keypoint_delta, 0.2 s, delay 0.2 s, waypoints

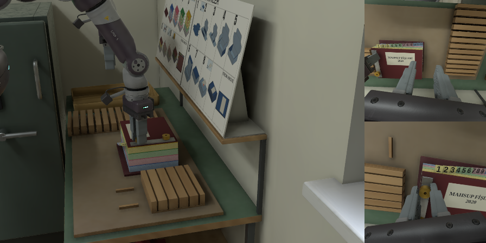R -133 508 1154, 0 100 0, -55 0 84, 22. L -232 336 1345, 0 100 0, -10 0 100, 36. Base. Camera 1391, -1 37 93, 100 2 0

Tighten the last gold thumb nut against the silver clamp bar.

R499500501465499499536500498 L501500500499500499500500500 B500500500
